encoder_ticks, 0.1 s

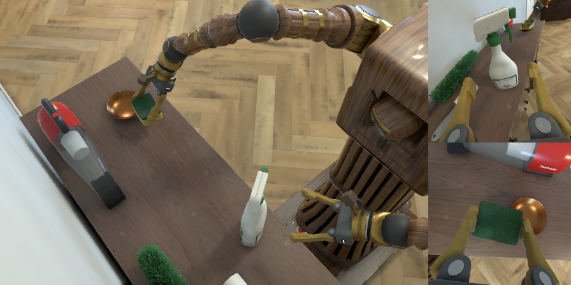R joints 120 13 -44 88 101 -42 76, 548 -552 897, 61 -6 -79, -10 -99 0, 78. L joints 131 24 30 125 133 -33 -18, 472 11 994, 50 -80 -34, -85 -53 1, 100. Torso joints 351. Camera 831 174 1919, -30 -41 -86, -78 63 -3
3416,2194,1551,3044,3193,1567,2912,78,3535,2323,2391,3471,3565,1676,1846,100,351

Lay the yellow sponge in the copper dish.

3349,2261,1518,2879,3117,1529,3024,77,3536,2322,2391,3471,3565,1676,1846,100,351
